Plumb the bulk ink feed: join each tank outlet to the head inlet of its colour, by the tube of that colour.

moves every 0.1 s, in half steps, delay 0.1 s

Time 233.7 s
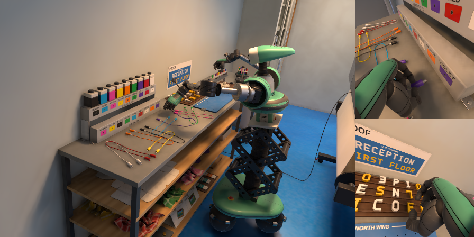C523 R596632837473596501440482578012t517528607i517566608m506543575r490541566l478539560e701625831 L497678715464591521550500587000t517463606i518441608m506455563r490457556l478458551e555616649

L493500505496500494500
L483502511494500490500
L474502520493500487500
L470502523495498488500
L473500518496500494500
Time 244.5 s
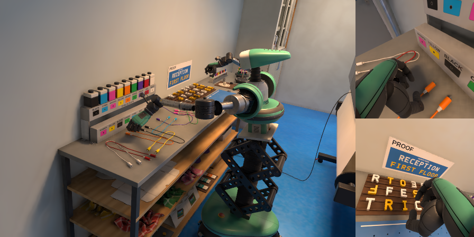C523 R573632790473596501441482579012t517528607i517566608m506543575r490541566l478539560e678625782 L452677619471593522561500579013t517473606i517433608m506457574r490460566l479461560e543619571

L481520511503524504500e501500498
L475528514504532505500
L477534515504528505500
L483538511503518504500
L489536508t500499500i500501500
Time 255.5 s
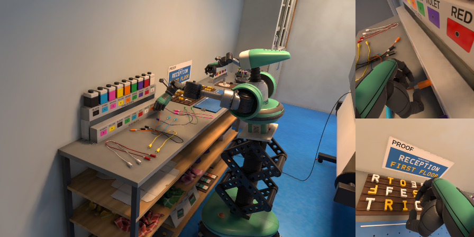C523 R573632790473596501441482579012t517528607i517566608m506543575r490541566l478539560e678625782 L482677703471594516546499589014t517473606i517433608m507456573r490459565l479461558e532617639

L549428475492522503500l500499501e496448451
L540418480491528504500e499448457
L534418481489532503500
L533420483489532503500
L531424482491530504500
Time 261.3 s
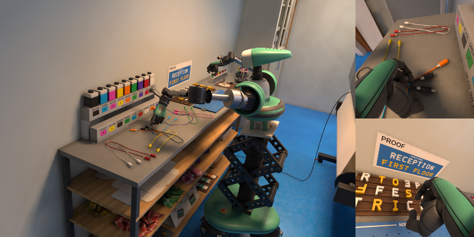C523 R578632801473596501441482579012t517528607i517566608m506543575r490541566l478539560e684624794 L474681652461592499497500600014t517474606i517432608m507456574r490459566l479461559e536615609

L478538500
L487532500500500500500t500498500i500503500
L494522499i500502499
L498514499i500502500
Lt500499499i500502499
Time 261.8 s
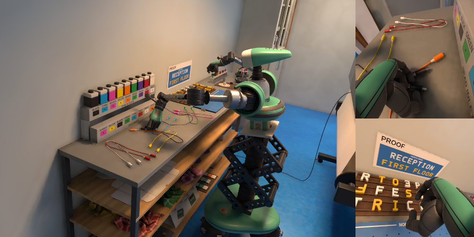C523 R578632801473596501441482579012t517528607i517566608m506543575r490541566l478539560e684624794 L470689652462593498496500600012t517472606i517434607m507456574r490459566l479461559e535619614

Lt501496499i501504499m500500498r500500498l500500498
Li501505499m500500497r500500497
Lt501494498i501506498m500500497r500500497l501500497
Lt500494498i501506498m500500497r500500497
Lt500494498i501506498m500500497r500500497l501499498
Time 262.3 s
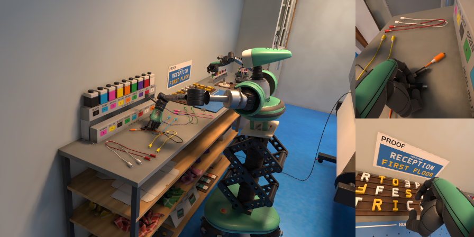C523 R578632801473596501441482579012t517528607i517566608m506543575r490541566l478539560e684624794 L470689651462593498496500600005t518468605i518439606m507456571r490459563l479461557e535620614

Lm500500497r500500497l500500498
Lt501495498i501505499m500500497r500500497l500500498
Li501506499m500500497l500500498
Lt501494498m500500497r500499497l500499498
L499504502i500506498m500500497l500499498
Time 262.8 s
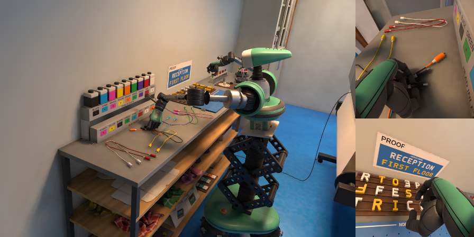C523 R578632801473596501441482579012t517528607i517566608m506543575r490541566l478539560e684624794 L470689651462593498496500600003t518466605i519441606m507456566r490459560l479460554e535620614

Lt500493497i500507498m500499498r500499497l500499498
hold
hold
Lt500492496i501507497r499499498l500499499
L499502502t501489495i502509496r499499499l500499500
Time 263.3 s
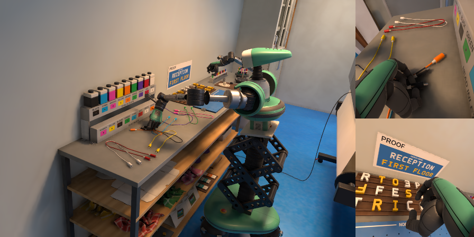C523 R578632801473596501441482579012t517528607i517566608m506543575r490541566l478539560e684624794 L470689651462593498496500600003t518466606i518442607m507455563r490458557l478459551e535620614

L499492502t502481489i503517490m500500501r500500501l500500501
L500474500t504473481i506524483r500500501e500484496
L497444496500506500500t504473480i505524482r500499500e505470482
L495416488500512500500t503476484i504521486m500500499r500499498l500500499e510464467
L488402476501516503500t502480488i504518489m500499498l500499498e516460456
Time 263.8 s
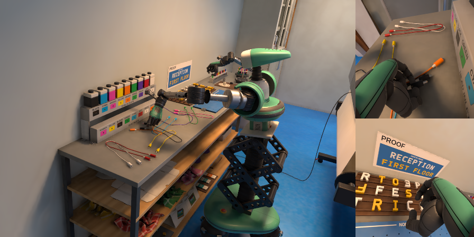C523 R578632801473596501441482579012t517528607i517566608m506543575r490541566l478539560e683625794 L470681651462593499499500600000t519464606i519442607m507455564r490457557l478459552e535617612

L482404461501516503500t501485491i503514492m500499497r500499498e522462448
L471424443501518503500t500487492i502512493
L459446425501518503500m499500500
L451480415501518503500t501485491i503513492m500500501
L445506414501520503500t501483489i503516490r500501500l501500501
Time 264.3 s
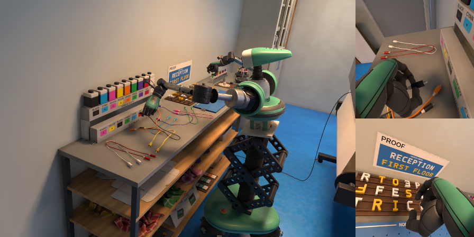C523 R578632801473596501441482579012t517528607i517566608m506543575r490541566l478539560e684624794 L462662637461592507515499599001t519465606i518442607m506454561r490456555l478458550e541609598

L444536429501520503500t502480487i504518488
L446558448500518504500t502478485i504520486e505518485
L455566473500512504500t503475482i505522483e495516504
L468562493501506503500t503473480i505524481e490516515
L480544503
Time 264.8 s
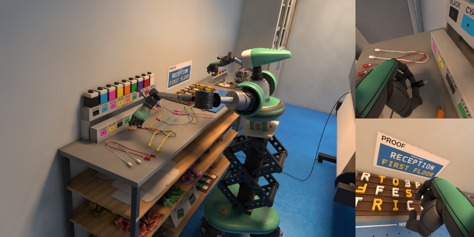C523 R578632801473596501441482579012t517528607i517566608m506543575r490541566l478539560e683625794 L449673623460591513529499596001t519464606i519442607m507454562r490457555l478458551e544614591

L489528503
L496512503t502475482i505523483
L500504500500500500500t501479486i504520487m500500499r500499499l500500499
Lt501483489i503517490m500500498
Lt500487492i502513492m500500499
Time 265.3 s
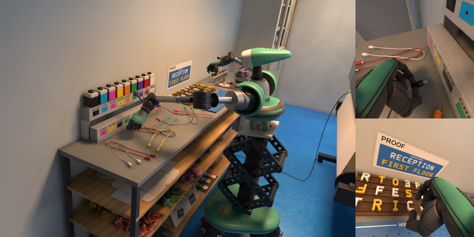C523 R578632801473596501441482579012t517528607i517566608m506543575r490541566l478539560e683625794 L447679624460591513530499595001t519464606i519442607m507454562r490456555l478458550e542616594

L500500500498502499500t500488493i502512493
L491500504495506493500m500500501
L482502509492512485500
L473502513491514482500t503487492m500501501r500500501l500500501
L469502516490514484500
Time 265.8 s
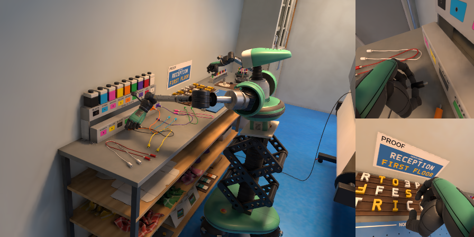C523 R578632801473596501441482579012t517528607i517566608m506543575r490541566l478539560e684625794 L444679625468594512535500594001t517465606i519442607m507454561r490456555l478458550e540616597

L472500515494510490500
L480500512
L486498506
L488498505
L491500504
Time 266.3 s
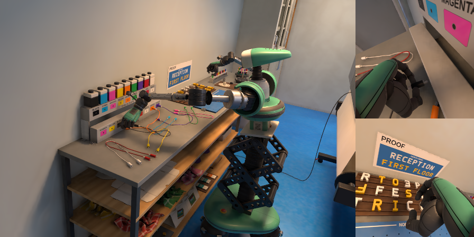C523 R578632801473596501441482579012t517528607i517566608m506543575r490541566l478539560e683625794 L439680628474596510540501591001t519465606i519442607m507455562r490456556l478457551e537617607

L493500505
L493498505
L493498505503502504500
L491498509506506510500t502484491i502514492m500500501l501501500
L489500512508508515500t503481489i503517490
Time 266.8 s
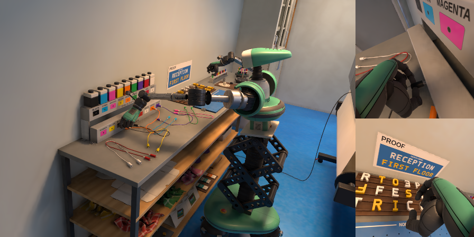C523 R578632801473596501441482579012t517528607i517566608m506543575r490541566l478539560e683625794 L437680629473596511541501591001t518465606i519442607m507455562r490456556l478458551e536618609

L491500513t503479486i503519487
Lt504477484i505521485
L493498510502502501500t504474482i505523483
Lt505474481i506524482
hold
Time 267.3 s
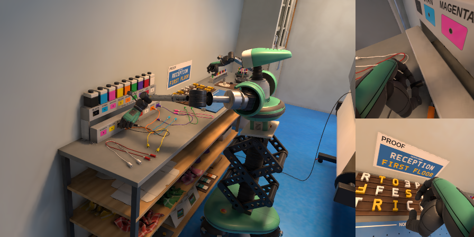C523 R578632801473596501441482579012t517528607i517566608m506543575r490541566l478539560e683625794 L436680629468593515543500590000t518464606i518442607m507455563r490456556l478458551e537618606

L493498510500500500500
L489496512499498497500
L487496516497496496500
L486496518497494496500
L484498519
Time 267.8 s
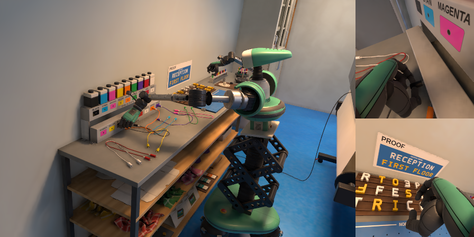C523 R579631801473596501441482579012t517528607i517566608m506543575r490541566l478539560e683625794 L436680630469594513541501591000t517463605i518442607m507455563r490456556l478458551e536618608

L485498517500498500500t505475481i506525481
hold
hold
hold
L485498517500500500500
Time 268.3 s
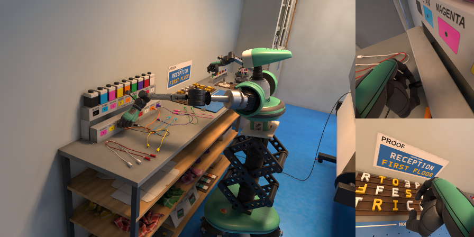C523 R579631801473596501441482579012t517528607i517566608m506543575r490541566l478539560e683625794 L436679630469594512538501592000t515463605i518441607m507455563r490456556l478458551e535619611

L482498518500498500500
hold
hold
hold
hold
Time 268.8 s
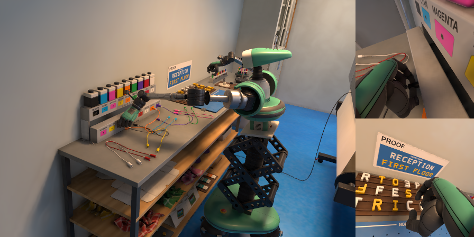C523 R579632801473596501441482579012t517528607i517566608m506543575r490541566l478539560e683625794 L434679631468594511537501593000t513462605i518441607m507455563r490456556l478458551e535619613

L494500508500506500500
L498500504501510498500
L503502499501512498500e504488479
L504502497500510500500
L504502497500506500500
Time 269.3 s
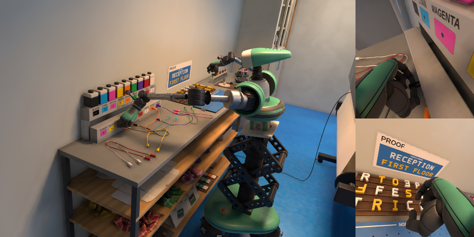C523 R578632801473596501441482579012t517528607i517566608m506543575r490541566l478539560e684625794 L435679631469594513542501591000t515463605i518442607m507455563r490456556l478458551e536618610

hold
Lt504478485i505522485m500500499
Lt503482488i504519488m500499498r499500498l500499499
Lt502487493i503513493
Lt501495498i501505498m500500501r500499500l500500499
L500502500t501500500i501500500r501500501l500501501
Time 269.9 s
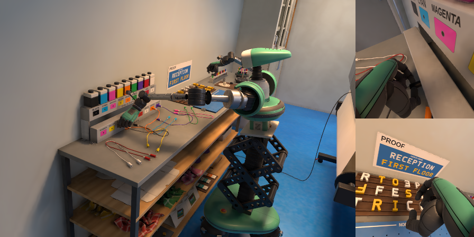C523 R578632801473596501441482579012t517528607i517566608m506543575r490541566l478539560e684625794 L435679630470594514544501590000t516463605i518442607m507454561r490456554l478458550e536618609

Lt500500499i500499500
L498502499t500501499i500499499
Lt500502500i499498500
Lt500506501i499495500m500501502r500501502l501500501
Lt501508501i499493500m500501505r500503503
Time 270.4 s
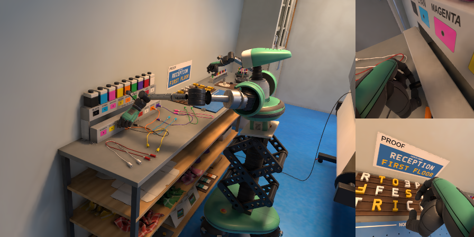C523 R578632801473596501441482579012t517528607i517566608m506543575r490541566l478539560e683625794 L435680630470594514543501590004t516466605i518439607m507455563r491456556l478459551e536618609

Li499495500m500500506r499502506l500501504
L503498499t501502500i500498500m500500506r499501503l501503505
L513494496m500500506r500500502l501502506
L527490487m499501505r500500502
L549478474502500501500l500500503
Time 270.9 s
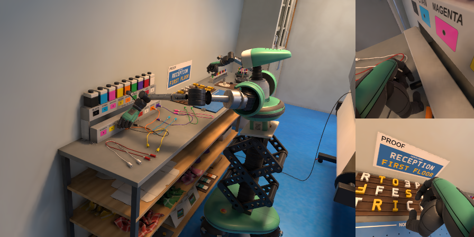C523 R578632801473596501441482579012t517528607i517566608m506543575r490541566l478539560e683625794 L436679630470594514543501590014t517473606i517433607m507456571r490459561l479461556e536617607

L565460466502498501500m500500501r500500502
L567438474504494502500r500500502
L561424491503494504500r500500502
L562442527503494504500r500500502e521480468
L568472560501494503500e505480494
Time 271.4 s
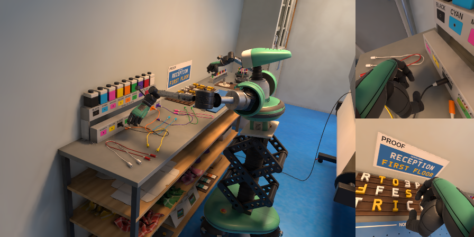C523 R578632801473596501441482579012t517528607i517566608m506543575r490541566l478539560e683625794 L451667624467593514541500591013t517473606i518433607m506456574r490459564l478461559e545613589

L568502582501492503500r500501501
L558522588501492503500
L531542588502494501500
L503552582504494502500
L481554564
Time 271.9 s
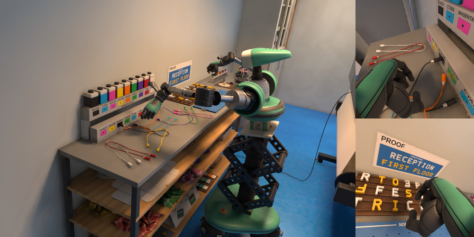C523 R578632801473596501441482579012t517528607i517566608m506543575r490541566l478539560e683625794 L465668643463592513535501594013t517473606i518433607m506456574r490460566l478461559e543611594

L470546545501498503500
L471530526
L480518512e490504529
L491508504500500500500
hold
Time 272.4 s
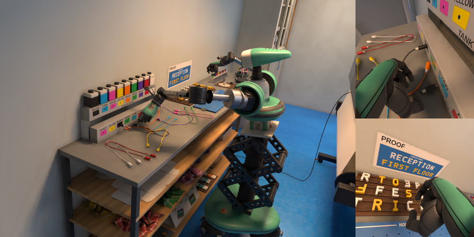C523 R578632801473596501441482579012t517528607i517566608m506543575r490541566l478539560e683625794 L459679654461591513533500595013t517473606i518433607m506456574r490460566l478461559e537614607

hold
L492506503t500498500i500502500
L481516506
L475528510501502498500
L475534510t500498499i500502499
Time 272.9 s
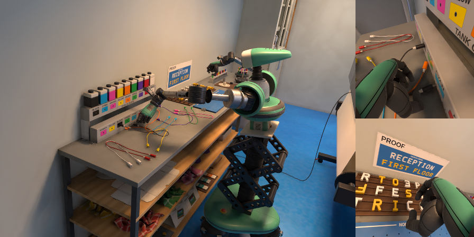C523 R578632801473596501441482579012t517528607i517566608m506543575r490541566l478539560e683625794 L457680655461591513532500595011t517472606i518434607m506456574r490460566l478461559e536615610

L480536508t500496498i500504498m500500498r500500498l500499498
L488530505t500497500i500503500m500500501r500500501l501500500
L495520502t500500501i500501500m500500501r500500501
L500512500i500500501l500500501
Lt500501500i500501500
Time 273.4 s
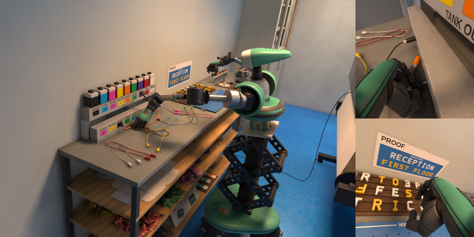C523 R578632801473596501441482579012t517528607i517566608m506543575r490541566l478539560e683625794 L452689657462592513533500594006t517468606i518438607m507456574r490460566l479461559e535620615

Lt501496498i501504499m500500498r500500498l500500499
Lt500499500i500501500m499500500r500500499l501500500
Lt500497499i500502499m500500499r500500499l500500499
Lt500497501i500503501m500500501r500500501l500500501
hold
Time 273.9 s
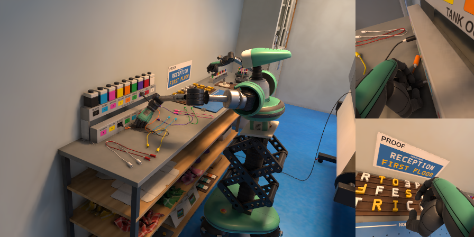C523 R578632801473596501441482579012t517528607i517566608m506543575r490541566l478539560e683625794 L452689657462591514533500594004t518467605i518439607m506456573r490460565l479461559e535620615

Lt500501500i500500501
Lt500497498i500503498m500500499r500500499l500500499
Lt500493497i501506497m500500497r500500497l501500497
Lt500492497i501507496
Li501507497m500500497r500500497l501499497
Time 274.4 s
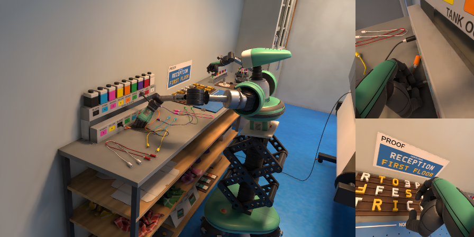C523 R578632801473596501441482579012t517528607i517566608m506543575r490541566l478539560e683625794 L452689657462591514533500594002t518465605i518440607m506456573r490460565l479461558e535620615

Lt501494497m500500497r500500497
Lm500500497r500500497l500500498
Lt501494497m500500497r500500497l500500498
hold
Lm500500497r500499497l500499498
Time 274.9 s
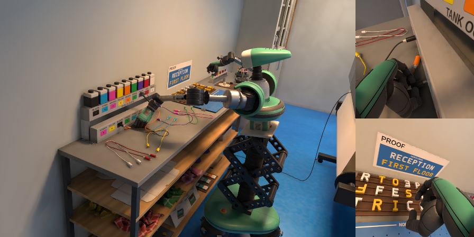C523 R578632801473596501441482579012t517528607i517566608m506543575r490541566l478539560e683625794 L453689657462591514533500594001t518464605i518441607m506456567r490460560l479460554e535620615

L500494500t502487493i503513493r500499499
L500480500t503478486i505521486m500499498r499499499l500499499
L501458494t504474481i504525481r499499499l500499499e505476487
L506432483t504473480m500499499e507466472
L512418468500498500500m500499499r500499499e513464457
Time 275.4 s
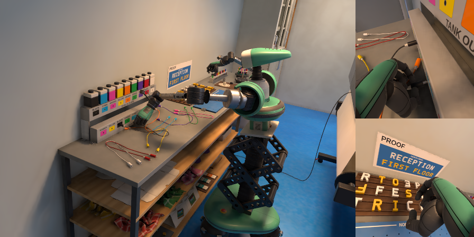C523 R578632801473596501441482579012t517528607i517566608m506543575r490541566l478539560e683625794 L453683656462591514533500594000t517464606i519441607m506455564r490459557l478459552e535618614

L517416453500496500500r500499499l500500499e519466445
L521418441500496500500t504474481m500500499
L526426435500496500500
L527432429500496500500
L528438427500496500500
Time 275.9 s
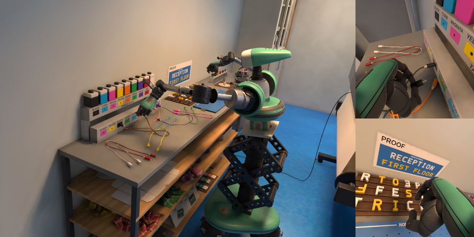C523 R578632801473596501441482579012t517528607i517566608m506543575r490541566l478539560e684625794 L458662642461591513530500595000t517463605i518441607m506455563r490458556l478459551e540610599

L526446432500496500500
L523458442498496499500
L518470455
L510482471501498498500
L505490485
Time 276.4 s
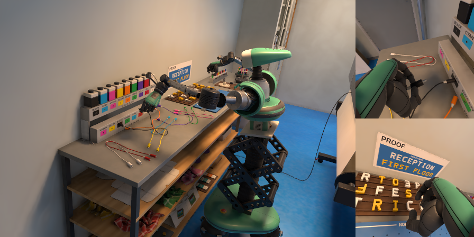C523 R578632801473596501441482579012t517528607i517566608m506543575r490541566l478539560e684625794 L464651626461591511528500596000t517463605i518441607m506455563r490458556l478459551e549610584

hold
hold
hold
hold
hold
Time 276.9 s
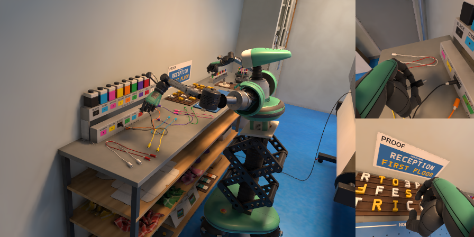C523 R578632801473596501441482579012t517528607i517566608m506543575r490541566l478539560e684625794 L465650625461591512527499596000t517463605i518441607m506455563r490458556l478459551e550610583

hold
L500500500
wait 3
B499506495
B498516486
B497527476
L498504490500500500500 B496537468
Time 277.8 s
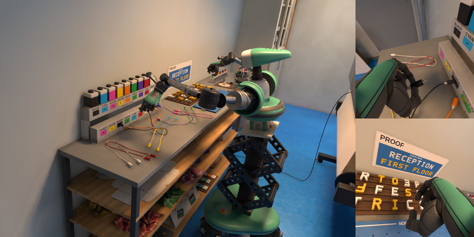C523 R580632801473596501443483580012t517528607i517566608m506543575r490541566l478539560e685625790 L463650627461591512529500596000t517463605i518441607m506455563r490458556l478459551e547610582

L497504492 B495545461
B494550456
B494552454
B495552454
B495550456
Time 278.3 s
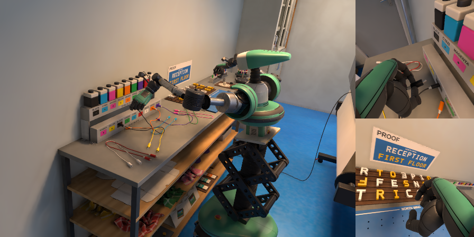C523 R589632786473596506455482587012t517528607i517566608m506543575r490541566l478539560e692625762 L449650631463591517542500591000t517463605i518441607m506455563r490458556l478459551e526610575

B495545460
B496537467
B497528476
B498517485
hold
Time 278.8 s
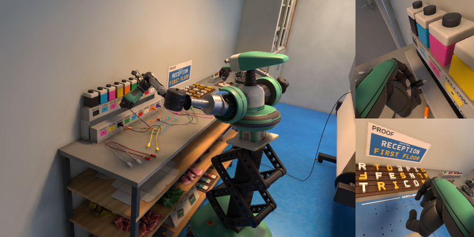C523 R596631772475596509467482593012t517528607i517566608m506543575r490541566l478539560e695625735 L436651637466591522554499584000t517463605i518441607m506455563r490458556l478459551e506610572

hold
hold
hold
hold
hold
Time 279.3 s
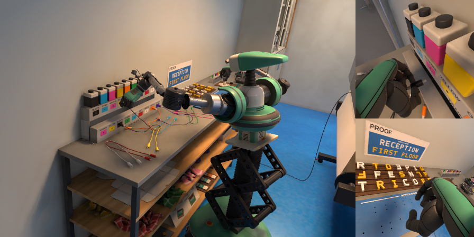C523 R597632772474596509468482593012t517528607i517566608m506543575r490541566l478539560e695625733 L436650639466591522555500584000t517463605i518441607m506455563r490458556l478459551e504610572

hold
hold
L497498487
L493500470500498500500
L486500444498494499500
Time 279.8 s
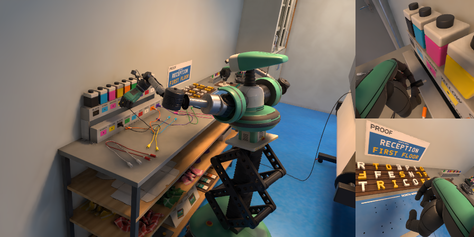C523 R597632772475596509468482593012t517528607i517566608m506543575r490541566l478539560e695625733 L436650637466591522555500584000t517463605i518441607m506455563r490458556l478459551e504610571

L477500421499492497500
L472500405499492497500
L469502401498492499500
L467504402498492499500
L464506408498492499500
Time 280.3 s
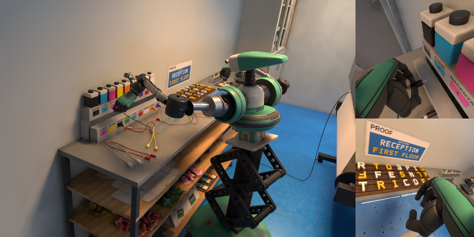C523 R597632772474596509468482593012t517528607i517566608m506543575r490541566l478539560e695625733 L430651617467592520550500587000t517463605i518441607m506455563r490458556l478459551e509615561

L460506424498492499500
L461508444
L470508471498498499500
L478506491
L488502501
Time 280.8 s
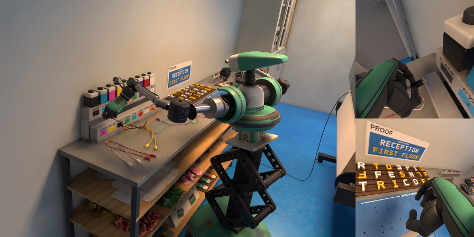C523 R597632772475596509468482593012t517528607i517566608m506543575r490541566l478539560e695625733 L420653599467593517545500589000t517463605i518441607m506455563r490458556l478459551e511618556

hold
hold
hold
hold
hold
L485500508496502494500
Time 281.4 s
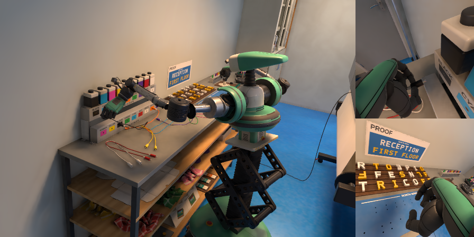C523 R597632772475596509468482593012t517528607i517566608m506543575r490541566l478539560e695625733 L419653599467593517545500589000t517463605i518441607m506455563r490458556l478459551e511618557

L469498516495502488500e474474547
Re500500500 L464498522495502488500e475470554
L468498519495502493500
L476500512
L485496508
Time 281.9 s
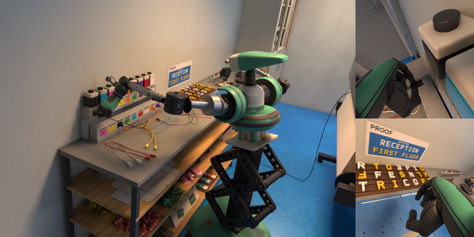C523 R597632772475596509468482593012t517528607i517566608m506543575r490541566l478539560e695625733 L412654603474596514547500589000t517463605i518441607m506455563r490458556l478459551e506613568

L489498503
L492498503
L494500504
L495500506501498503500
L492498512505496507500
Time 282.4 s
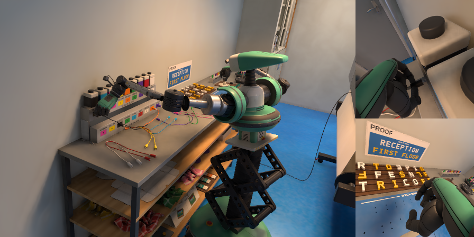C523 R597632772475596509468482593012t517528607i517566608m506543575r490541566l478539560e695625733 L410653604474596513547500588000t517463605i518441607m506455563r490458556l478459551e504612571

L489498512507494513500
L490500511
hold
hold
hold
